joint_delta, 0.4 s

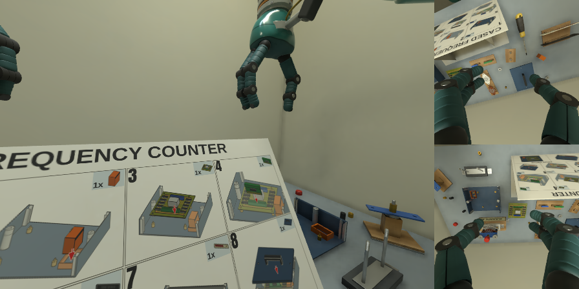R joints 104 67 -65 98 -70 105 140, 438 -209 334, 0 0 -100, -14 99 0, 79, tips 0 -49 146, 12 47 147, -12 47 147. L joints 124 70 -93 99 -61 92 127, 437 212 332, 0 0 -100, 26 97 1, 79, tips 0 49 145, 12 -47 147, -12 -47 147. Torso joints 482. Base. Camera 196 -27 281, 95 -29 -11, -29 -96 0

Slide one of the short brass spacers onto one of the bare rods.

R500500500501500499500501t500500500i500500500m500500500 L500499500499500501500501t500500500i500500500m500500500 B514470632
